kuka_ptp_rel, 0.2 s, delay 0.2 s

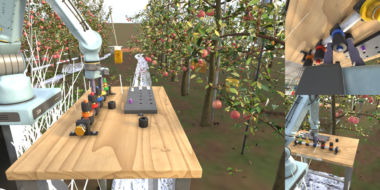R joints 42 32 43 129 -51 39 -125, 441 -52 943, 1 0 -100, 54 84 0, 33. Torso joints 546. Camera 638 -800 1155, 1 95 -30, 100 -1 0

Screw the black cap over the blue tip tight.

PTP_REL {A1 -1.12, A2 -0.60, A3 -1.35, A4 0.25, A5 1.31, A6 -0.78, A7 5.04}
GRIP(22.7)
